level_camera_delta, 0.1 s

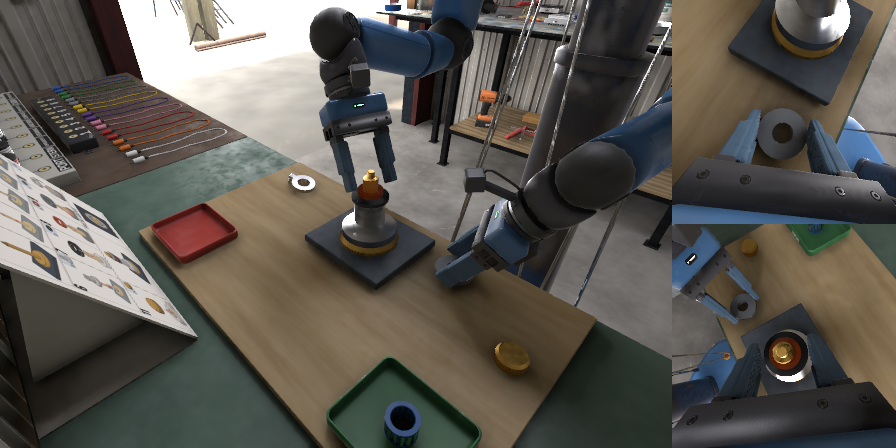R 44 300 516, 22 82 -53, -92 0 -39, 56. L 170 405 437, -51 82 26, 46 0 89, 57. Base. Camera 441, -2 60 80, 100 3 0

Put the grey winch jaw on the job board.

R501503496500500500500 L501504500500500500491 B500500500
